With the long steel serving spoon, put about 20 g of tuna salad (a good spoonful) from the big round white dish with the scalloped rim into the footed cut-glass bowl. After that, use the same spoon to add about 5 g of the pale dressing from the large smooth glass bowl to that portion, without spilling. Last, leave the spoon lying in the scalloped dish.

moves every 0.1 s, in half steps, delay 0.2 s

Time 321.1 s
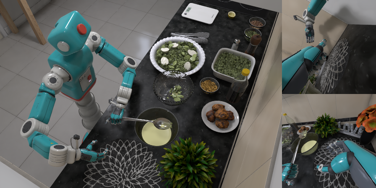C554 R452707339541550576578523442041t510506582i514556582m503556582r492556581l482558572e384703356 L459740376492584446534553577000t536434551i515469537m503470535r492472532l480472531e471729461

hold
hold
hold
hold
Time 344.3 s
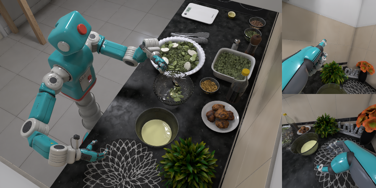C554 R452707339541550576578523442041t510506582i514556582m503556582r492556581l482558572e384703356 L508672395471530409415535539000t536434551i515469537m503470535r492472532l480472531e479710460

hold
hold
hold
hold
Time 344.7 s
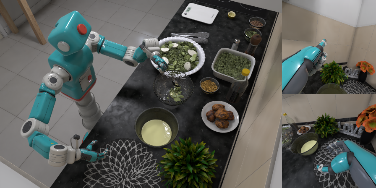C554 R452707339541550576578523442041t510506582i514556582m503556582r492556581l482558572e384703356 L508672395471530409415535539000t536434551i515469537m503470535r492472532l480472531e479710460

hold
hold
hold
hold
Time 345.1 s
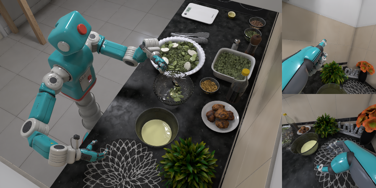C554 R452707339541550576578523442041t510506582i514556582m503556582r492556581l482558572e384703356 L508672395471530409415535539000t536434551i515469537m503470535r492472532l480472531e479710460

hold
hold
hold
hold
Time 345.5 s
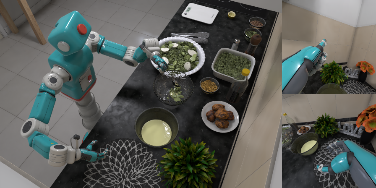C554 R452707339541550576578523442041t510506582i514556582m503556582r492556581l482558572e384703356 L508672395471530409415535539000t536434551i515469537m503470535r492472532l480472531e479710460

hold
hold
hold
hold
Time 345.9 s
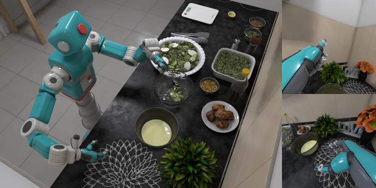C554 R452707339541550576578523442041t510506582i514556582m503556582r492556581l482558572e384704356 L508672395471530409415535539000t536434551i515469537m503470535r492472532l480472531e479710460

hold
hold
hold
hold
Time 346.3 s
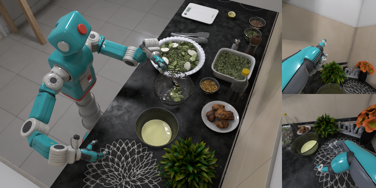C554 R452707339541550576578523442041t510506582i514556582m503556582r492556581l482558572e384703356 L508672395471530409415535539000t536434551i515469537m503470535r492472532l480472531e479710460

hold
hold
hold
hold
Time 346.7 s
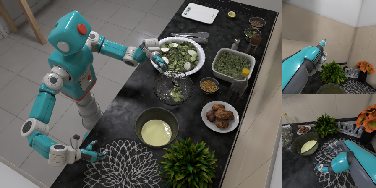C554 R452707339541550576578523442041t510506582i514556582m503556582r492556581l482558572e384703356 L508672395471530409415535539000t536434551i515469537m503470535r492472532l480472531e479710460

hold
L494500501502500498500
L485502497505500495500
L473508492508502488500
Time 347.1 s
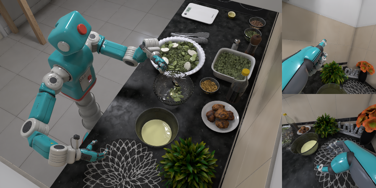C554 R452707339541550576578523442041t510506582i514556582m503556582r492556581l482558572e384703356 L508672395471530409415536539000t536434551i515469537m503470535r492472532l480472531e479710460

L465512490511504483500
L453518484515506478500e501502504
L447524481519508473500
L443530482520508471500
